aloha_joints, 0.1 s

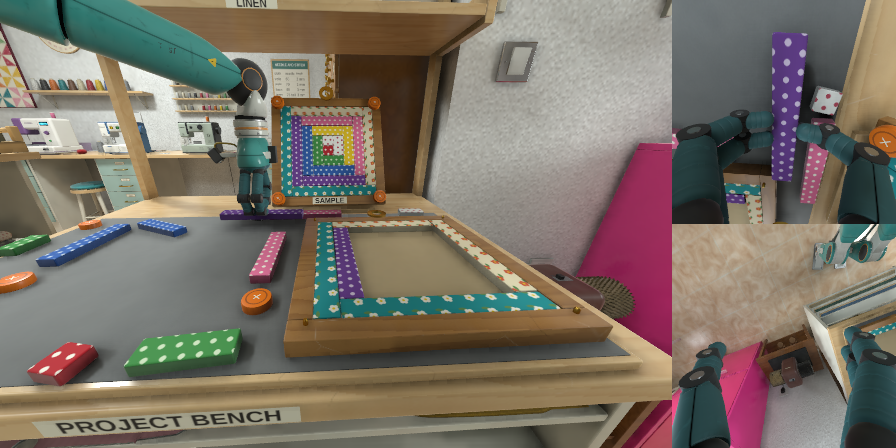R joints 97 126 -43 118 126 -108 -61, 294 -419 335, 0 0 -100, 0 100 0, 126, tips 0 -75 146, 12 74 147, -12 74 147. L joints 101 71 -86 84 -81 76 54, 562 310 42, -3 -2 -100, 94 34 -4, 21, tips 0 21 129, 12 -18 130, -12 -18 130. Torso joints 409. Base. Head 18 22. Camera 188 28 196, 88 28 -37, 30 -95 0
[1.764, 1.232, -1.508, 1.458, -1.413, 1.321, 0.942, 0.17, 0.000, 0.021, 0.129, 0.012, -0.018, 0.130, -0.012, -0.018, 0.130, 1.686, 2.193, -0.749, 2.061, 2.204, -1.893, -1.068, 1.00, 0.000, -0.075, 0.146, 0.012, 0.074, 0.147, -0.012, 0.074, 0.147, 0.409, 0.000, 0.000, 0.000, 0.309, 0.384]

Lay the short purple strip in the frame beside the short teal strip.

[1.791, 1.240, -1.498, 1.491, -1.405, 1.352, 0.972, 0.05, 0.000, 0.016, 0.128, 0.012, -0.014, 0.129, -0.012, -0.014, 0.129, 1.686, 2.193, -0.750, 2.061, 2.204, -1.892, -1.069, 1.00, 0.000, -0.075, 0.146, 0.012, 0.074, 0.147, -0.012, 0.074, 0.147, 0.409, 0.000, 0.000, 0.000, 0.308, 0.384]
